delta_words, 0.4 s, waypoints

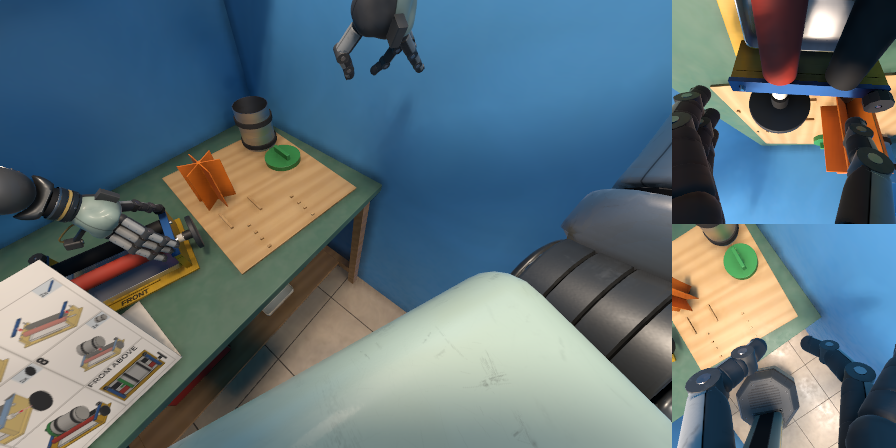R 51 194 493, -15 88 44, 95 0 32, 33, tips 0 -26 145, 23 102 129, 0 24 147, -23 102 130. L -414 469 334, 46 84 30, -54 0 84, 125, tips 0 72 146, 23 -75 146, 0 -71 147, -23 -75 146. Base. Head -27 54. Camera 1413, 0 81 59, 100 0 0

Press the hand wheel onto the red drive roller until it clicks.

R left 10 down 3 near 2 tipnear 2 cw 3 tipleft 2 close 9t500506500i500500500m500495500r500499501 L left 11 up 7 near 8 tipnear 2 tipleft 2 close 2t500499498i500507501m500503500r500507501 B500500500
